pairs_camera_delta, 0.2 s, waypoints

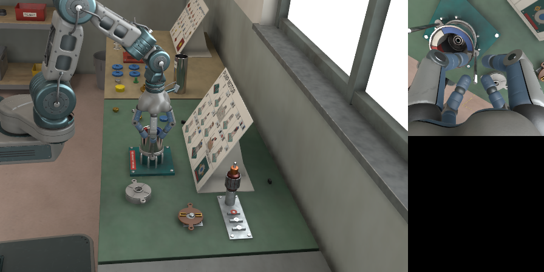R -165 -8 1520, -8 86 51, 7 52 -85, 38, tips 0 -31 160, 27 0 157, 0 26 158, -27 0 158. Base. Camera 919, 8 -86 -50

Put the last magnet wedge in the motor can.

position x=+2 y=-27 z=-15 rotation rx=-0.7 ry=-0.1 rz=+0.0 thumb thumb_x=+0 thumb_y=+2 thumb_z=-1 index index_x=+0 index_y=+0 index_z=+0 middle middle_x=+0 middle_y=+0 middle_z=+0 ring ring_x=+0 ring_y=+0 ring_z=+0
